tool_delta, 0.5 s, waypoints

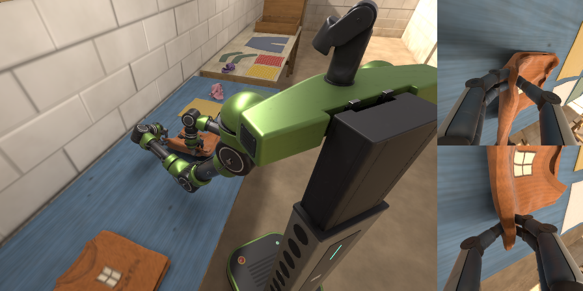R -124 816 886, 17 89 42, 34 -45 83, 5, tips 0 -12 146, 12 10 147, -12 9 148. L -322 817 968, 17 89 42, 34 -45 83, 4, tips 0 14 146, 12 -8 147, -12 -6 147. Base. Camera 1725, -1 67 75, 100 2 0

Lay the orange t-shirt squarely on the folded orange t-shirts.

R500530478493500500495t500522489i500484493m500483492 L500530478493500500496t500478489i500518492m500516492 B500500500
